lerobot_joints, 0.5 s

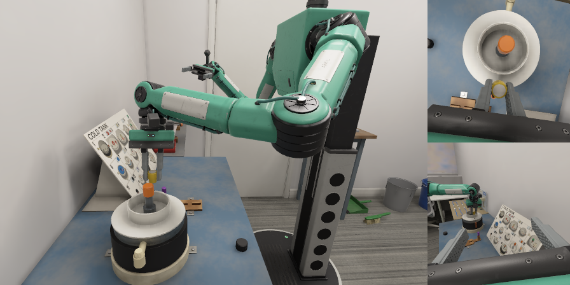R joints 8 27 12 124 -84 69 -52, 515 -222 432, 44 89 -8, 88 -42 21, 110. L joints 47 48 -53 93 -130 104 127, 596 396 188, -2 28 -96, 100 6 0, 23. Torso joints 815. Base. Camera 466 941 471, -5 -95 -32, -100 4 4
{"right_j1.pos": 8.2, "right_j2.pos": 27.4, "right_j3.pos": 12.1, "right_j4.pos": 124.2, "right_j5.pos": -83.8, "right_j6.pos": 69.1, "right_j7.pos": -51.9, "right_grip.pos": 100, "left_j1.pos": 47.2, "left_j2.pos": 47.9, "left_j3.pos": -52.8, "left_j4.pos": 93.5, "left_j5.pos": -130.4, "left_j6.pos": 104.0, "left_j7.pos": 126.5, "left_grip.pos": 21, "t1.pos": 814.7, "forward.pos": 0.0, "left.pos": 0.0, "turn_left.pos": 0.0}

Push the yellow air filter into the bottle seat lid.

{"right_j1.pos": 8.3, "right_j2.pos": 27.4, "right_j3.pos": 12.1, "right_j4.pos": 124.1, "right_j5.pos": -83.8, "right_j6.pos": 69.1, "right_j7.pos": -51.9, "right_grip.pos": 100, "left_j1.pos": 46.4, "left_j2.pos": 47.7, "left_j3.pos": -53.0, "left_j4.pos": 92.9, "left_j5.pos": -131.1, "left_j6.pos": 102.8, "left_j7.pos": 126.4, "left_grip.pos": 0, "t1.pos": 814.7, "forward.pos": 0.1, "left.pos": 0.0, "turn_left.pos": 0.0}
